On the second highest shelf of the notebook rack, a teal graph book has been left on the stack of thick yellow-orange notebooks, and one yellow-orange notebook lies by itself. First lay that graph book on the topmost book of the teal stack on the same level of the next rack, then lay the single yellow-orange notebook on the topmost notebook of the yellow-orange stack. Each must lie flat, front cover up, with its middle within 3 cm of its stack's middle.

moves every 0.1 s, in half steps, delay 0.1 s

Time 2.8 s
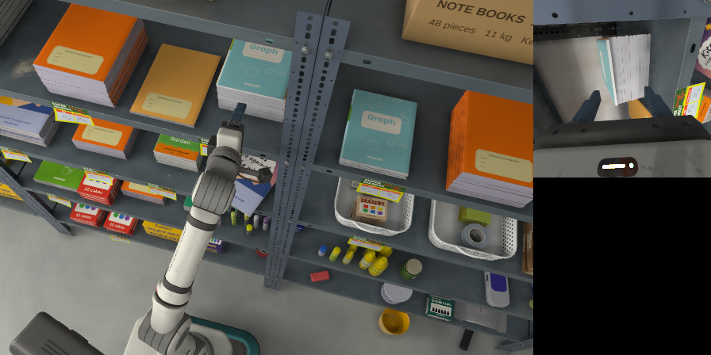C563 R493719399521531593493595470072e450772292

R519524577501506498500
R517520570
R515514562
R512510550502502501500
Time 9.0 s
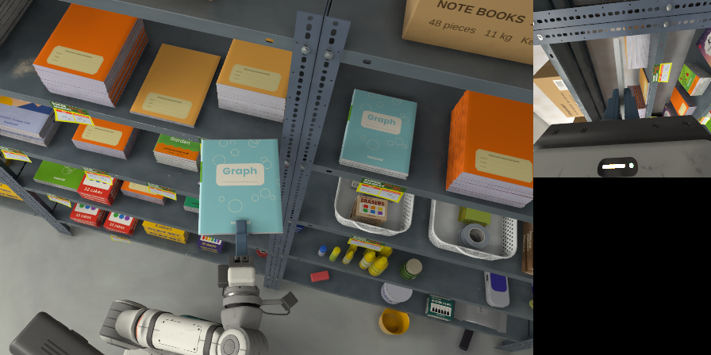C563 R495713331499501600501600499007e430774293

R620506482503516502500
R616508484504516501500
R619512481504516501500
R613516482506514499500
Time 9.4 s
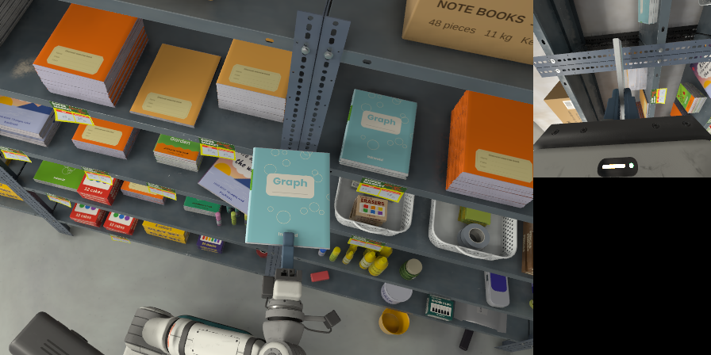C563 R519714326509500600500600500006e445772289

R610518486506514499500
R610522504506514499500
R603520528504512501500
R588516559503508500500
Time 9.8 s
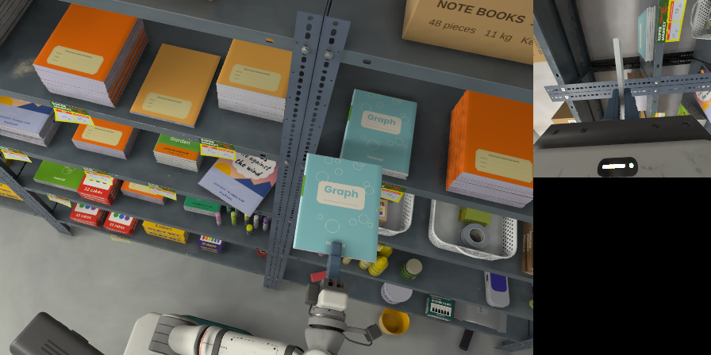C563 R543718323520497598501600503006e457772286

R570512581503506500500
R550510596504506498500
R536506601
R528506593503502500500
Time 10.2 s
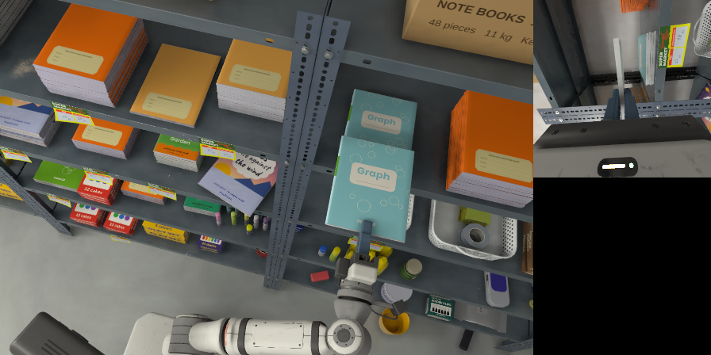C563 R559721338525495597501600504006e466773287

R521506581503502500500
R514504564
R508502547503500500500
R506502526
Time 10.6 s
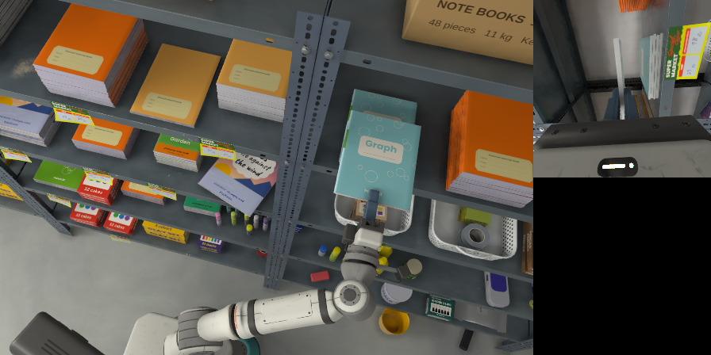C563 R564723355526494596502600505006e470774291

R501500508503500500500
hold
hold
hold
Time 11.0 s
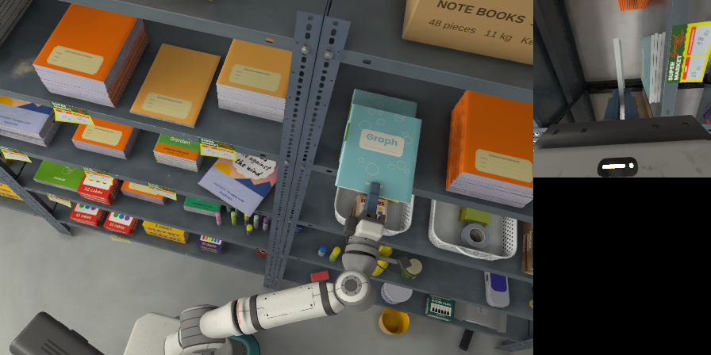C563 R565723358526494596502600506006e471775291

R500498500503500500500
R503502510
R508510527499500502500
R515518542496500502500
R516522548496500499500
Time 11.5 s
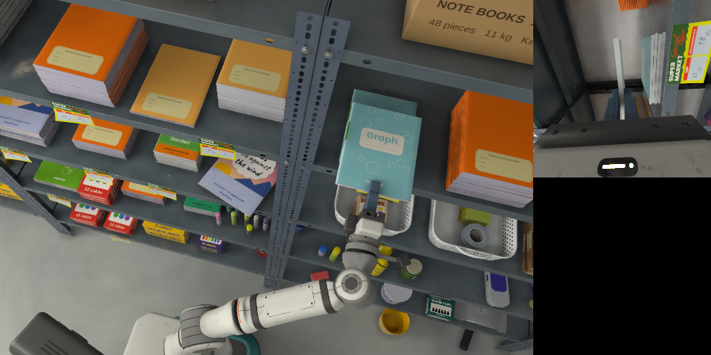C563 R566724361527494596501600506006e471775292

R516526548497498500500
R516530548497498500500
R515534545497500500500
R511534537
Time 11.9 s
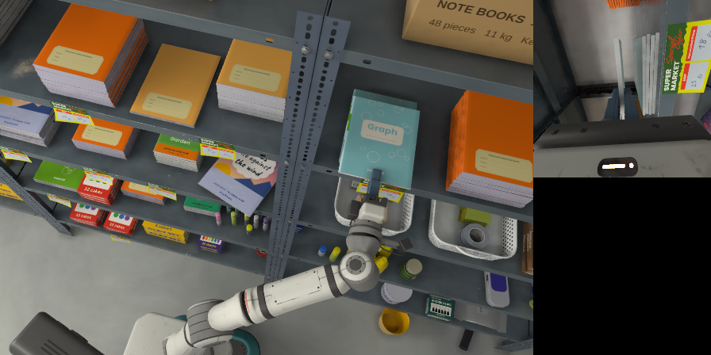C563 R570730371526498597501600502006e475776295

R506532526500500500500
R507528515
R503518507
R499506502500500500500
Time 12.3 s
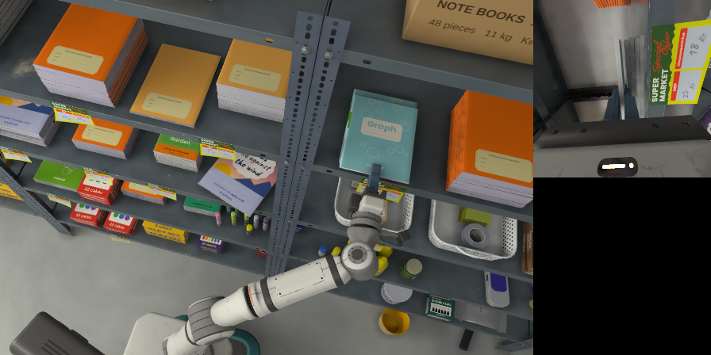C563 R572737377526499597500600501006e475776296

hold
hold
hold
R501500498500500500515
hold
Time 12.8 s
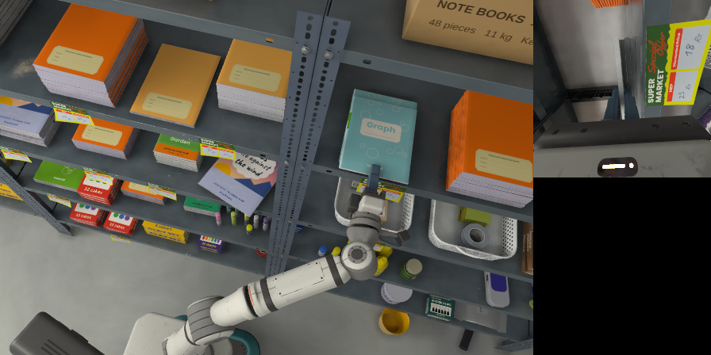C563 R572738377526499597500600501006e475776296

hold
hold
hold
hold
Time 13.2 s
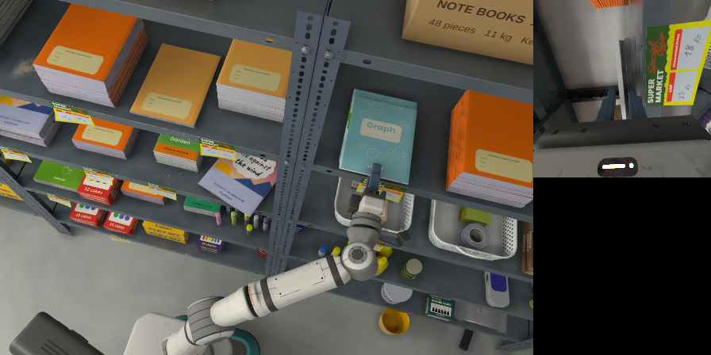C563 R572738377526499597501600501021e475776296

R497498490
R493498475
R489496460
R486494454
R491490464
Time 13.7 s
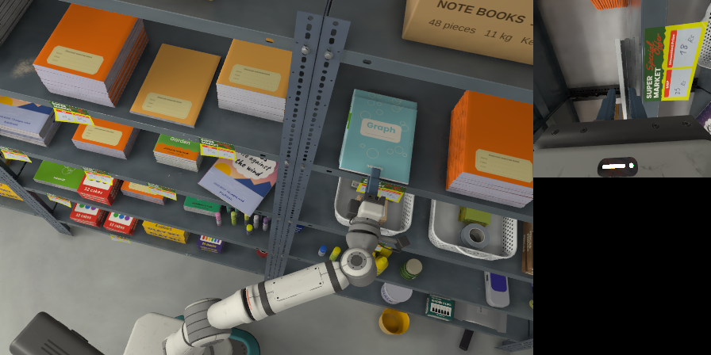C563 R570737372526499597500600501021e473775295

R497482483
R504482508
R508490527
R508496537
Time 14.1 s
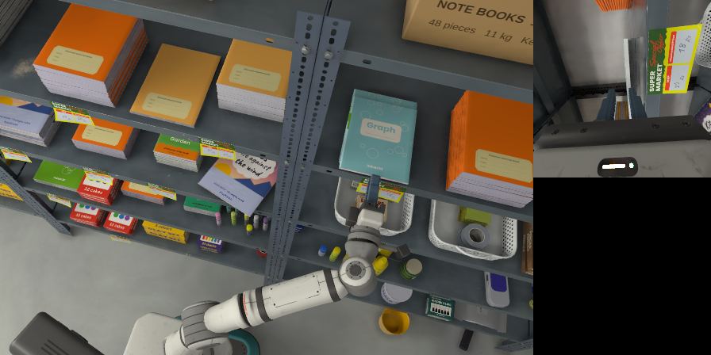C563 R569734368526499597500600501021e472775294

R508500540
R510500534
R506500526
R504500515
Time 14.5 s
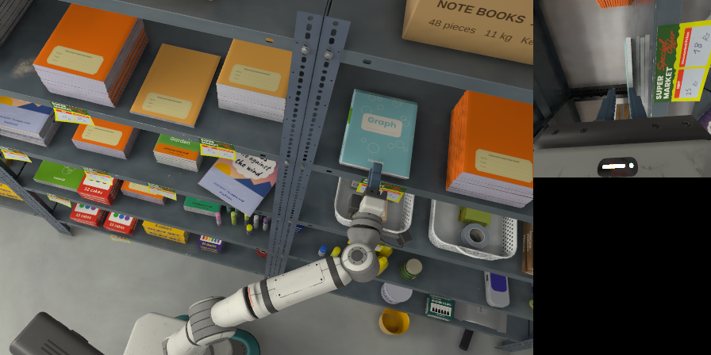C563 R571734376526499597500600501021e476776297

hold
hold
hold
R486486485499500502540
R469472471498500503540
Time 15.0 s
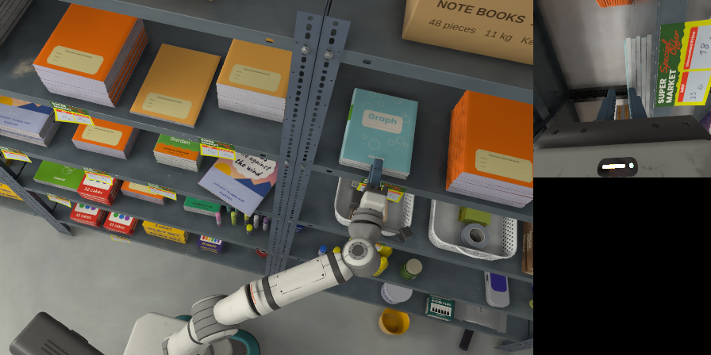C563 R572734378526499597500600501021e477777297

R437460468495502504540
R413464481494504505539
R393468493493504507500
R388474500491506509500
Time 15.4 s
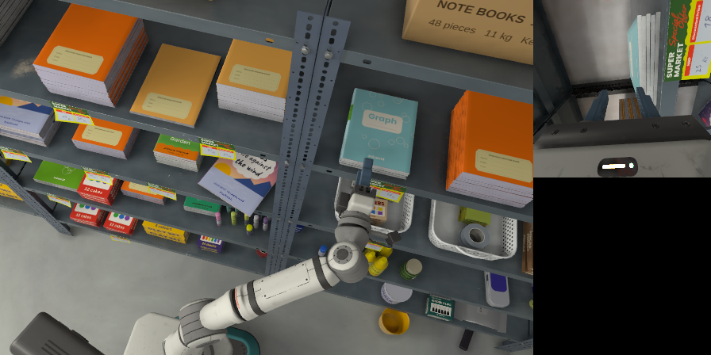C563 R560728373527503596497600498051e468774294

R386482506491506509500
R384486509491504506500
R385488507494502505500
R387490508494502505500
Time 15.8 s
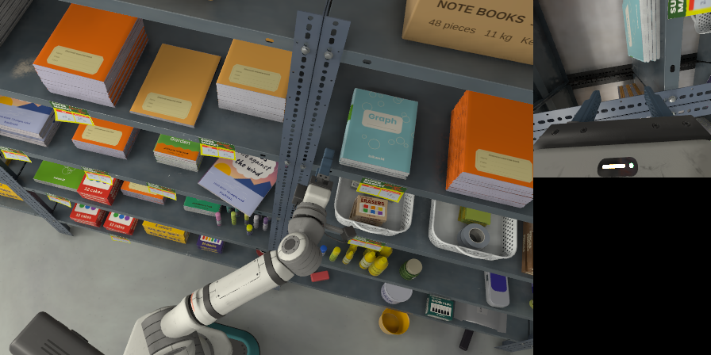C563 R537723374531509595492599493072e450772289

R385492510494502505500
R382494512494500505500
R383500513495498504500
R384502516495496504500
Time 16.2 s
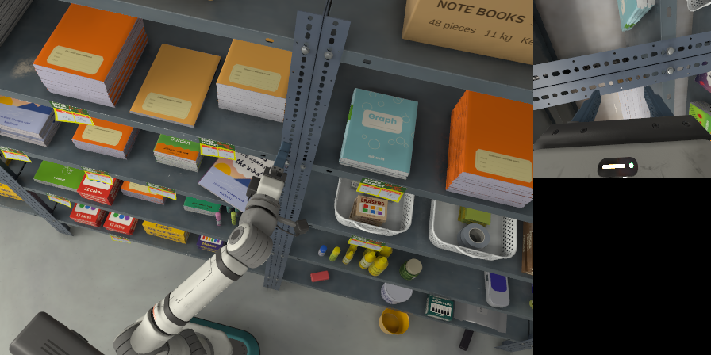C563 R513722376531514594488599489072e436773280

R383506518496494502500
R384510519497494500500
R383512521498492499500
R383512521498490496500
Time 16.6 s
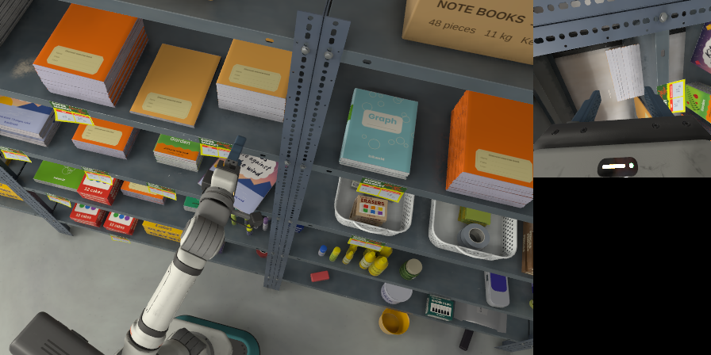C563 R489723380528517594487598486072e434775267

R383516521499488494500
R383520518502488494500
R383522513503488492500
R385524510503488492500
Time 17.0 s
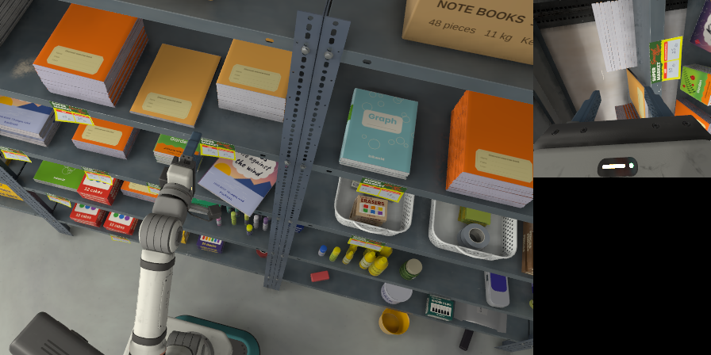C563 R465726384522516596491599486072e445777258

R396524505505488493500
R410522503506490495500
R431520501505492496500
R448516500502494497500
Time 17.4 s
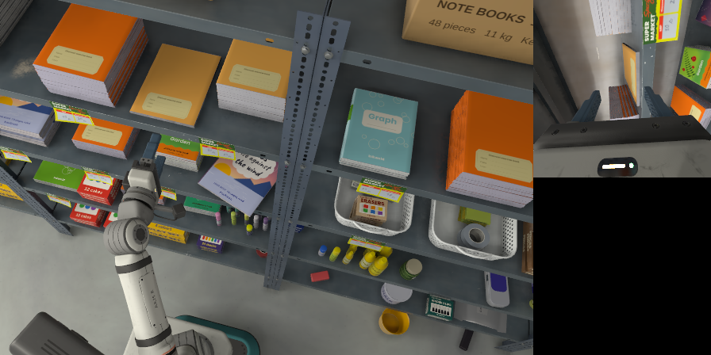C563 R443731386516512598497599488072e458777257

R471508499
hold
hold
hold
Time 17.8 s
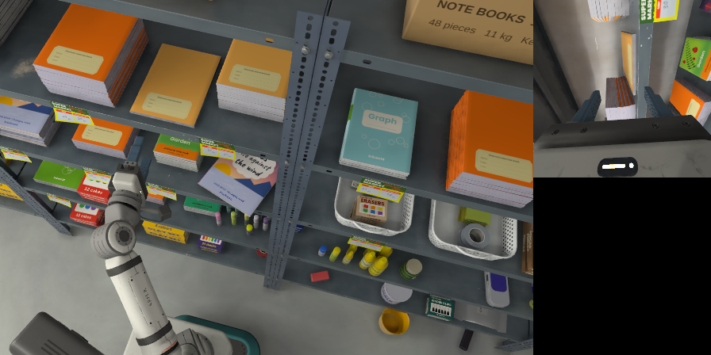C563 R436733386513511599499599489072e462777258

R500500500
R500502503
R502512518502502501500
R504522537503506500500
R507534553503510500500
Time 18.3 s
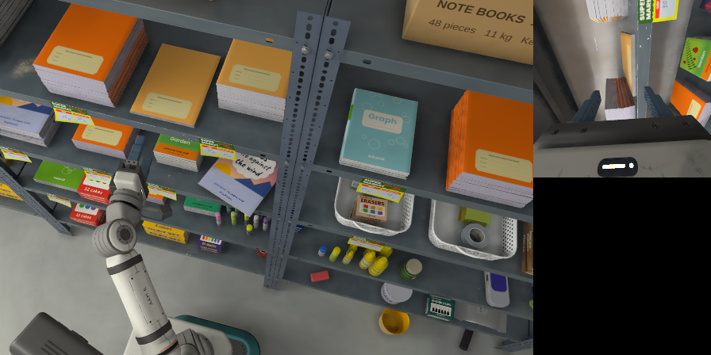C563 R437735388514510598498599490072e462777258

R508540562503510500500
R511544564503510500500
R511548564503512500500
R513542565501510498500
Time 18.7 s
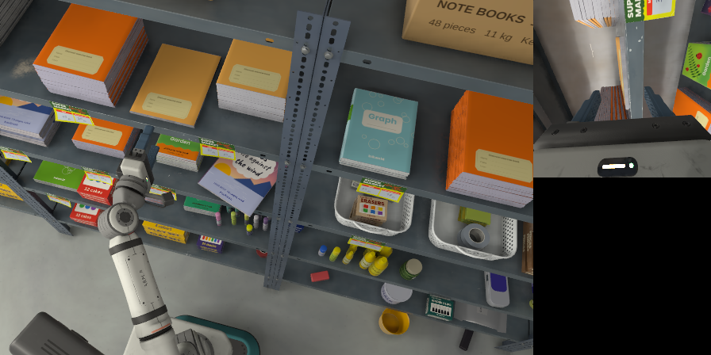C563 R439743401522508597498600492072e457775264

R513532568501506498500
R517522566
R516516558502502501500
R514510546
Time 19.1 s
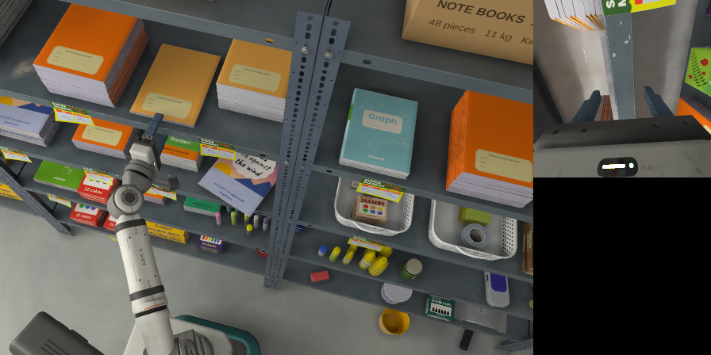C563 R442749415526508596498600493072e453773272

R510508534
R506506519
hold
hold
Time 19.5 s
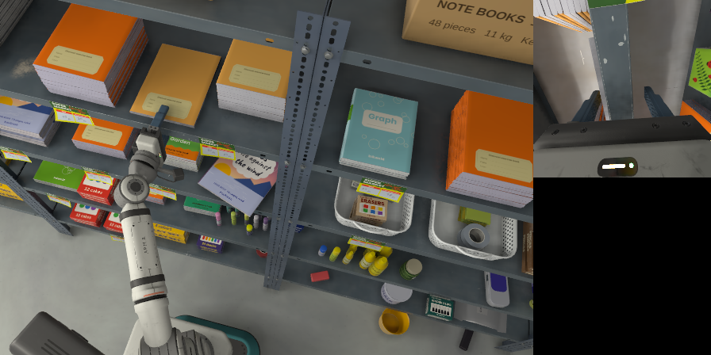C563 R444751421526507596498600493072e450772278

hold
R500510500
R500518497
R499516492
R495510482
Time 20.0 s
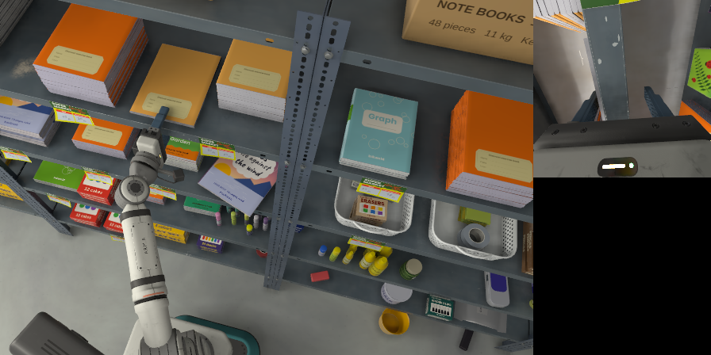C563 R444753420526507596498600493073e450772277

R493508475
R492508470
R491508467
R490508466
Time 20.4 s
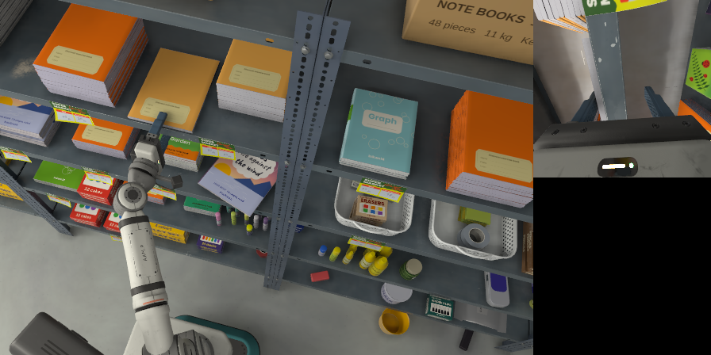C563 R443753416526506596498600494073e452773273

R490508466
R490508469
R491508474
R494506481498500499500
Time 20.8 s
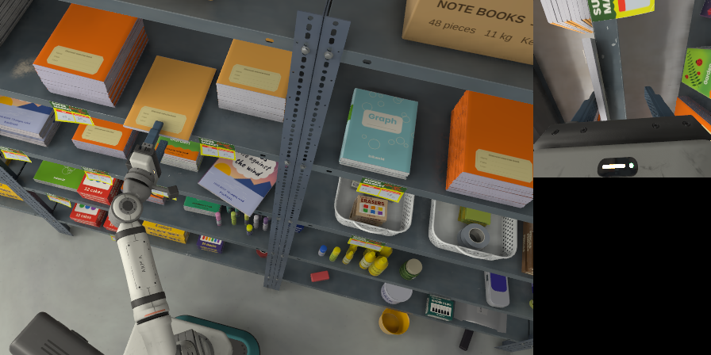C563 R441753409526506596498600494073e455774268

R496490492501500498500
R498472499504500498500
R500458503508500499500
R500458503508500499500
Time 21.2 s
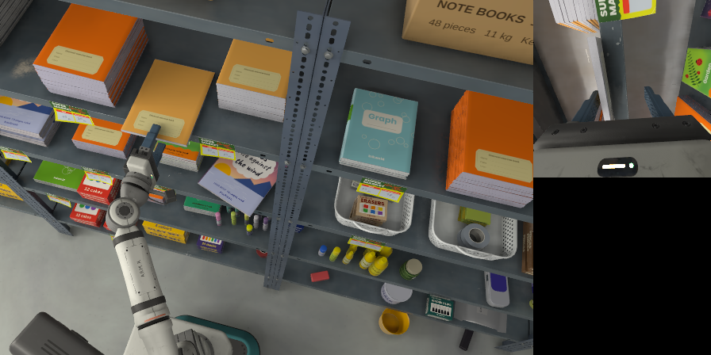C563 R440750407526504596499600496072e456774267

R502472501
hold
hold
hold
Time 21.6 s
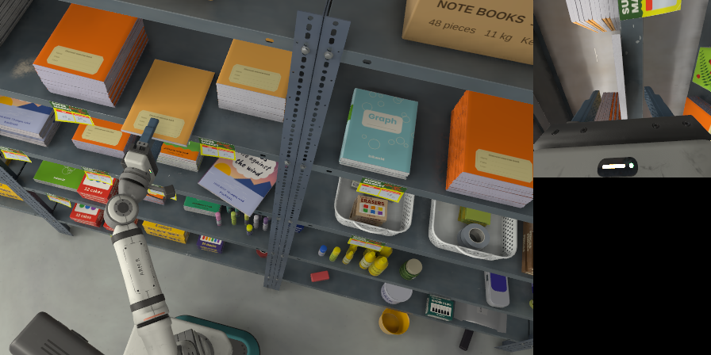C563 R440745407526500597500600500072e455774268

R500500500500500500460
R500500500500500500460
R500500500500500500460
R500500500500500500460
R500500500500500500460
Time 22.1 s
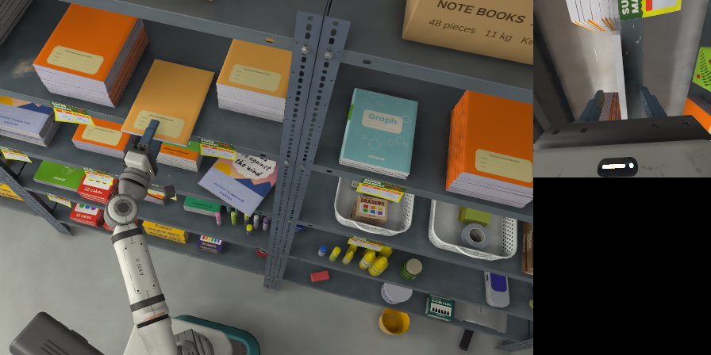C563 R440745407526500597500600500055e455774268

R500500500500500500460
R500500500500500500460
hold
hold
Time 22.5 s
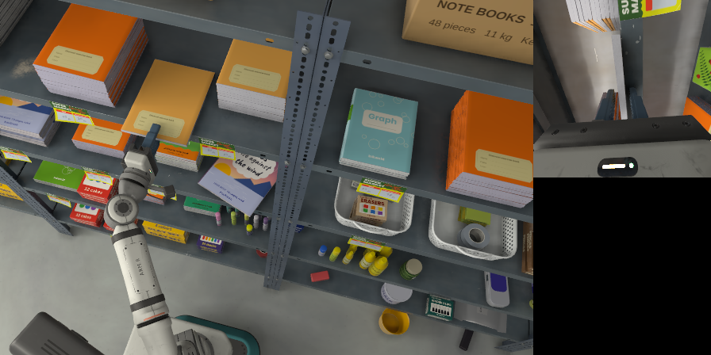C563 R440745407526500597500600500019e455774268

hold
hold
hold
R500496500
R500482500503500500500
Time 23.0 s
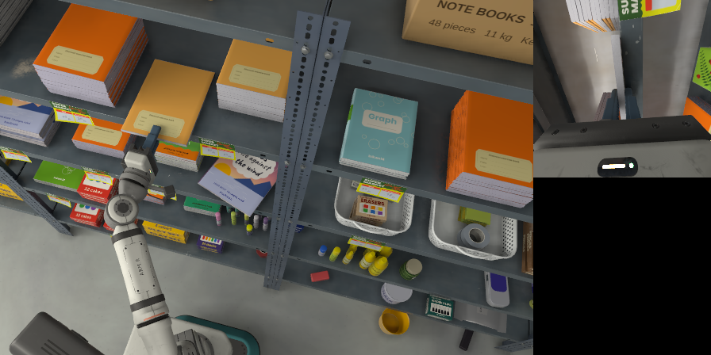C563 R440745407526500597500600500009e455774268

R498462499506498499500
R498436499510496497500
R502414501511494498500
R510400502511494498500
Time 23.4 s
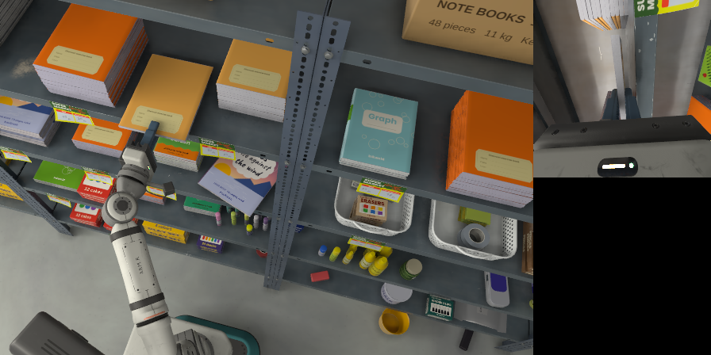C563 R440738407525498597500600502009e454774269

R522394501510494497500
R548404494
R572422492503502500500
R595450486500506500500
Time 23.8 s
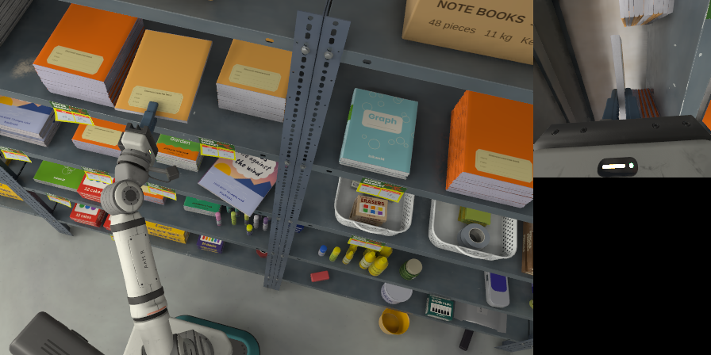C563 R444718407520494598502600506009e451773275

R605470483497510500500
R610482479496512502500
R607488480496510502500
R596494482497510500500
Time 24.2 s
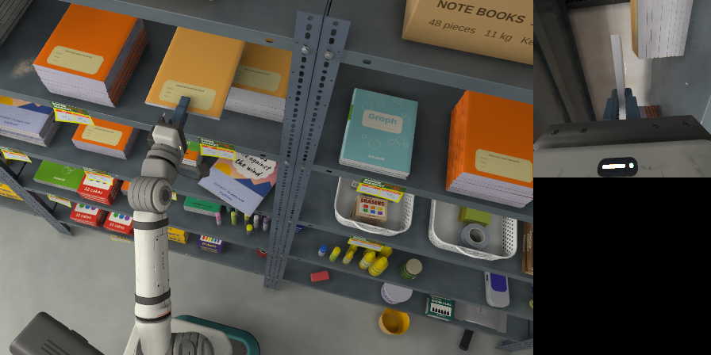C563 R465710403526497597501600503009e447772277

R585496484499510502500
R565496487
R547496492500504500500
R526496494
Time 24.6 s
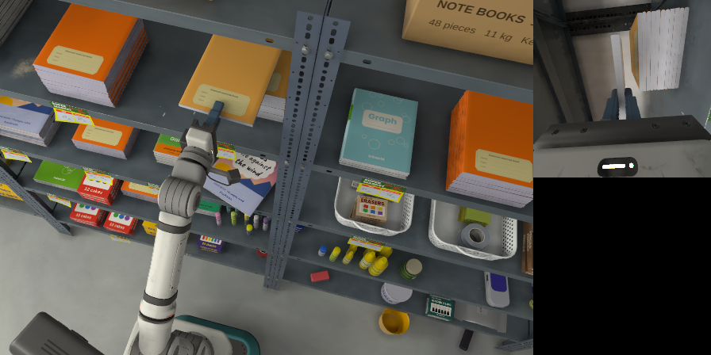C563 R482710400531500595500600500009e445772279

hold
hold
hold
R509502516
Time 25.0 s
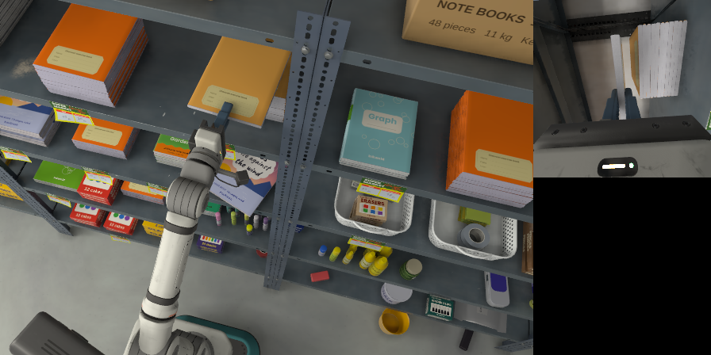C563 R486709399532501595500600499009e445772280

R517508531503498500500
R526514547503498500500
R527514548504498498500
R528514547504498498500
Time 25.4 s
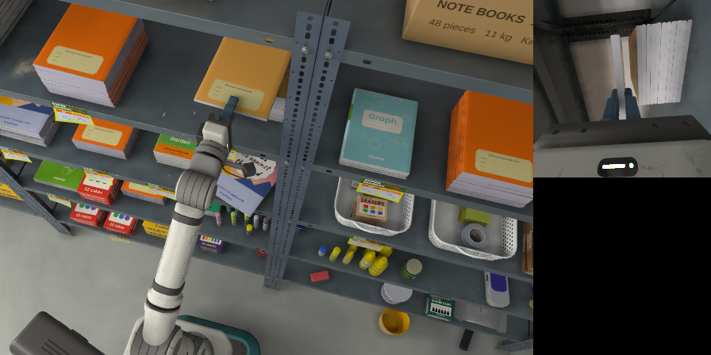C563 R490711406531500595500600500009e446772284

R527516546503496500500
R526520540
R524520532503498500500
R518522520
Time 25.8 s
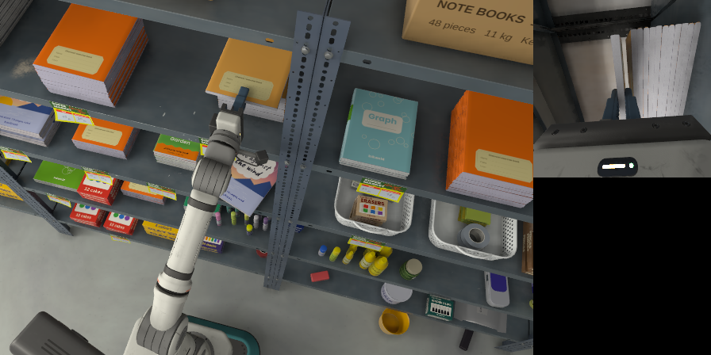C563 R495716415529500596500600500009e449772291

R510518510
R502510501
hold
hold
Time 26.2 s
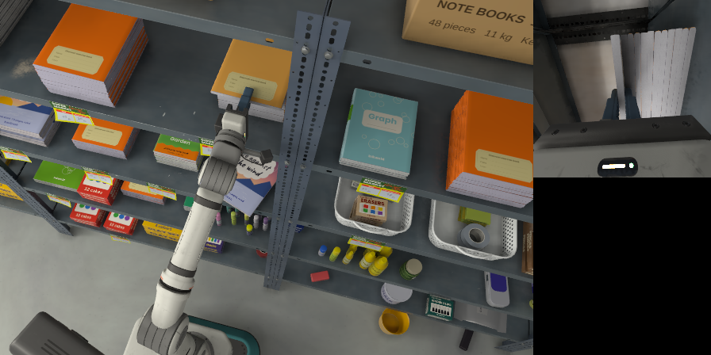C563 R497719417529499596501600501009e449772291

hold
R500500500500498500514
hold
hold
hold
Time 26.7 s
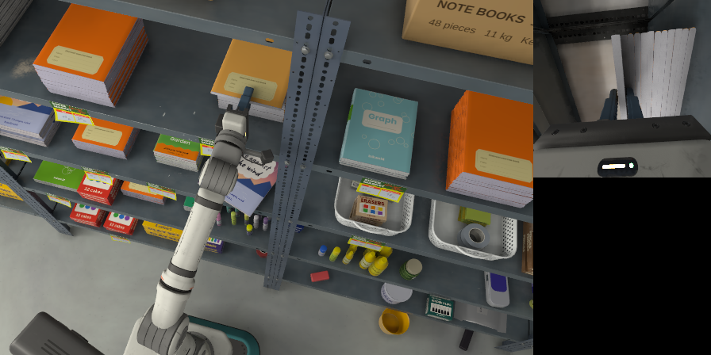C563 R497719417528499596501600501019e449772291

hold
hold
R497500490
R493500475
R490496459
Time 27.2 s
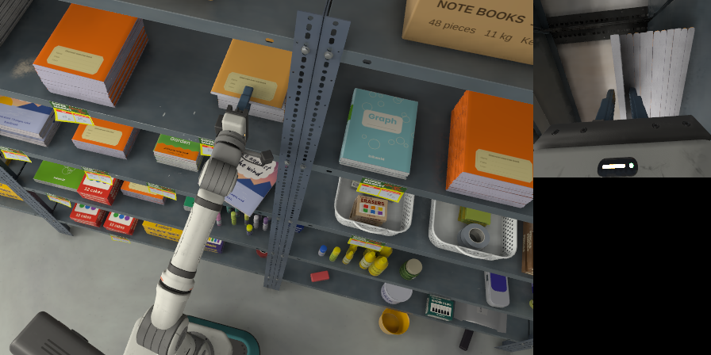C563 R497719416528499596500600501023e449772291

R487492452
R491486464
R496478485
R503480510
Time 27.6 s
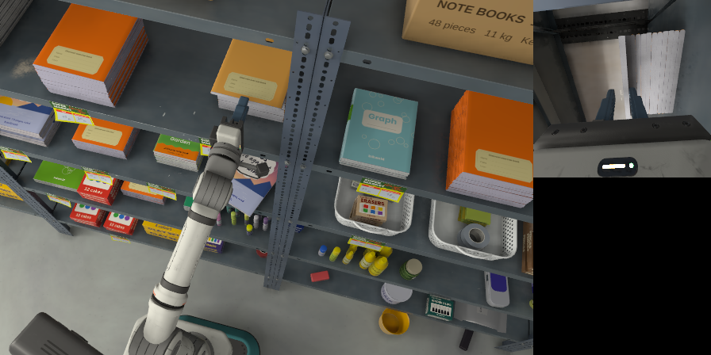C563 R494717408528499596501600501023e446772284

R508488527
R509496536
R511500540
R509500536
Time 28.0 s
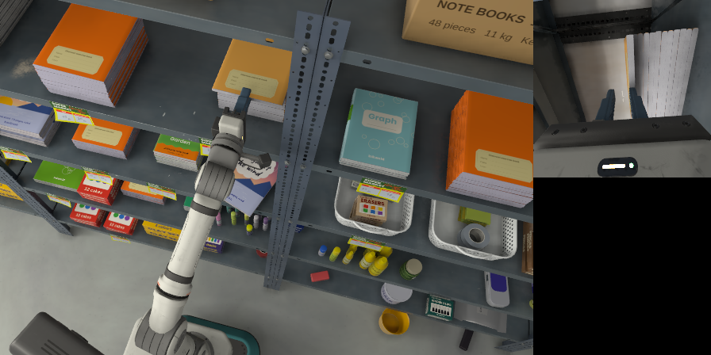C563 R496715413528499596500600501023e448772289

R508500527
R504500515
hold
hold
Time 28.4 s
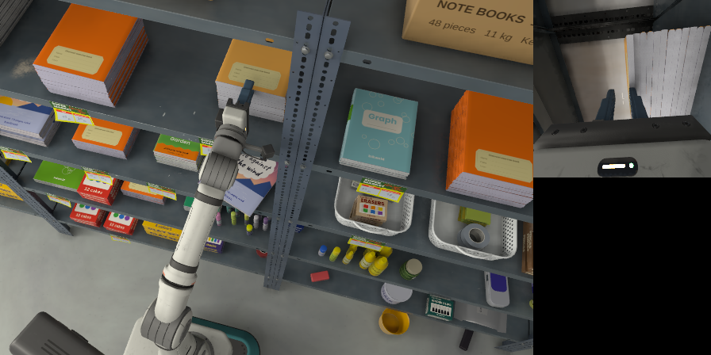C563 R497715418528499596501600501023e451772295

hold
R495498479500500500540
R488494455500500500540
R481486426500500500540
R479486412500500500540
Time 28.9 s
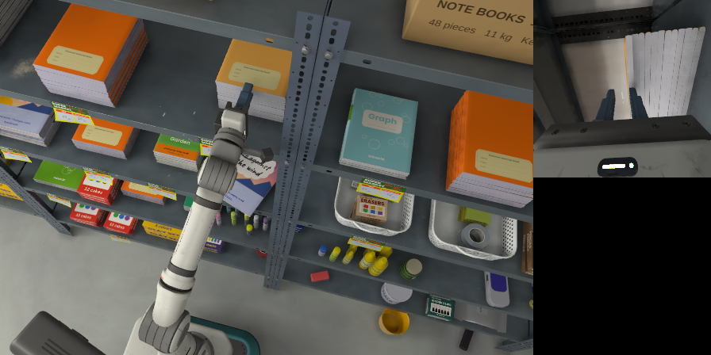C563 R496714414528499596501600501024e449772291

R479486407500500500536
R478486406
R478488416
R482490429
